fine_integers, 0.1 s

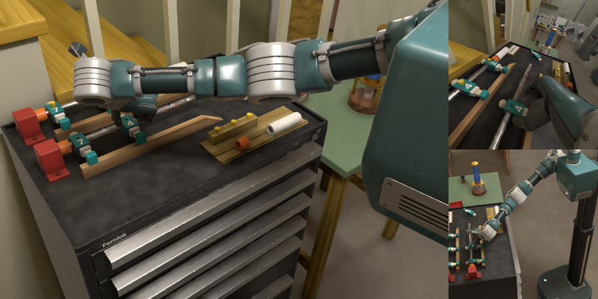R 679 -35 71, 39 -10 -92, -22 -98 1, 31, tips 15 15 124, 15 78 126, 7 44 68, -10 42 59, -22 40 54. Base. Camera 19 472 651, 47 -61 -64, -78 -63 2
67923,-3463,7123,30051,-3276,6257,3110,1484,1472,12445,1495,7794,12564,666,4369,6781,-984,4195,5856,-2194,4044,5413,0,0,0

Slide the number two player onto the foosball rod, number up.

67601,-5213,9231,30257,-1611,5682,3595,1489,1164,12439,1497,8123,12559,666,4369,7381,-984,3995,6456,-2086,3970,5854,-1,3,1
